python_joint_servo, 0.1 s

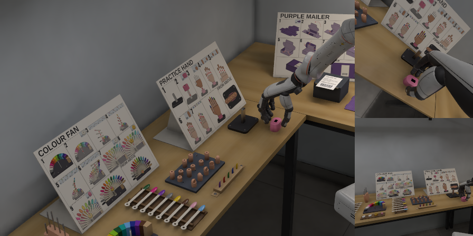R joints 8 32 103 51 29 -95, 699 4 41, 0 0 -100, 87 48 -1, 48, tips 22 31 177, 30 100 178, 6 101 178, -18 102 173, -39 103 155. Torso joints 461. Base. Camera -782 1210 1200, 76 -40 -51, -49 -87 -6
arm.servo_j([0.146, 0.564, 1.801, 0.894, 0.507, -1.656])
arm.gripper.move(0.048)
arm.move_thumb(0.022, 0.031, 0.177)
arm.move_index(0.030, 0.100, 0.178)
arm.move_middle(0.006, 0.101, 0.178)
arm.move_ring(-0.018, 0.102, 0.173)
arm.move_little(-0.039, 0.103, 0.155)
torso.move(0.461)
base.move(0.000, 0.000, 0.000)

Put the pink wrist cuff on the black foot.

arm.servo_j([0.145, 0.578, 1.804, 0.930, 0.496, -1.689])
arm.gripper.move(0.040)
arm.move_thumb(0.022, 0.035, 0.177)
arm.move_index(0.030, 0.094, 0.178)
arm.move_middle(0.006, 0.096, 0.178)
arm.move_ring(-0.018, 0.097, 0.173)
arm.move_little(-0.039, 0.098, 0.155)
